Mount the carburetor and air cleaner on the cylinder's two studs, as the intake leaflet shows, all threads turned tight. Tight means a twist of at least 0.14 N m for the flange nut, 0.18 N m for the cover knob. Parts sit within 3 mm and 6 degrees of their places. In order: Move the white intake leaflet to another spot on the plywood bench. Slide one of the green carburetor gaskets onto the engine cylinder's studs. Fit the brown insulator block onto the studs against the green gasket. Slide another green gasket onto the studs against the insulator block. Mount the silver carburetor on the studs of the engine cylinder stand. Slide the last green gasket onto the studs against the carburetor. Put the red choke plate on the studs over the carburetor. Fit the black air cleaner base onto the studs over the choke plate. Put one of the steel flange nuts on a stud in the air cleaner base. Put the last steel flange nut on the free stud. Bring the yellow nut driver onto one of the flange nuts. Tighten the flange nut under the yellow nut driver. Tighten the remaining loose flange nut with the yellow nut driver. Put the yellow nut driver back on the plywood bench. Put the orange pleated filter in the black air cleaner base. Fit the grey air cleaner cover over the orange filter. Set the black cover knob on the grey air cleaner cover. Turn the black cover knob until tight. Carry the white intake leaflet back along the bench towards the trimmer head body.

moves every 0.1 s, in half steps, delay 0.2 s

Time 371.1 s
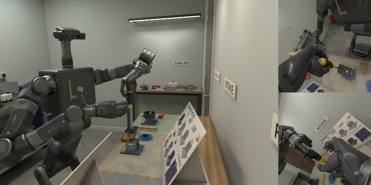C511 R479560483551502586586499449061t515509624i521585626m504584625r488585621l472587609e368595428 L491554498500600500595500530024t515472624i524435625m506432626r490458557l478458551e510525575

Lr499498499
hold
Lt499484496i499507499r500499500
Lm499511496
Lt500483495
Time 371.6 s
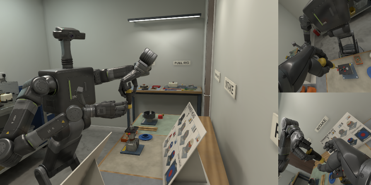C511 R479560483551502586586499449061t515509624i521585626m504584625r488585621l472587609e368595428 L491554498500600500600500504023t515472624i523435625m506433626r490457556l478458551e509526568

Lt500491498i500503499m500506498
Lt501500500i500500499m501500500
L499498503500498500500t500501500i500499500m501499500
L499498503500494500500t500501500i500498500m500498500
L499498503500468500500t500502500i500497500m500498500e504492532
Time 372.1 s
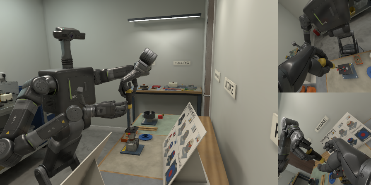C511 R479560483551502586586499449061t515509624i521585626m504584625r488585621l472587609e368595428 L491554498500600500600500505026t515474624i523434625m507432626r490457556l478458551e508525568

L499498503499428498500t500502500i500497500m500497500
L500498504499392498500t500506500i500495500m500496500r500502503l501502502
L499498507497376499500t500504500m500497499r500501503l500501503e502478615
L498498505498374501500i500497500r500502506l501502506
L497496504498376501500t500501500r500501503l500501504e481446595
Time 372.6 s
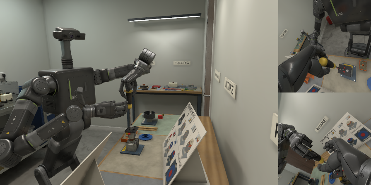C511 R479560483551502586586499449061t515509624i521585626m504584625r488585621l472587609e368596428 L491554498501600501574499567036t515479624i523428625m507427625r490458558l478459553e510523584

L497496499498380501500i500499500r500500502e472430574
L497496499497390499500r500500502l500500502
L497498499497394499500
L498498501498398501500r500500502e463420504
L498498501500398500500r500500502l500500501
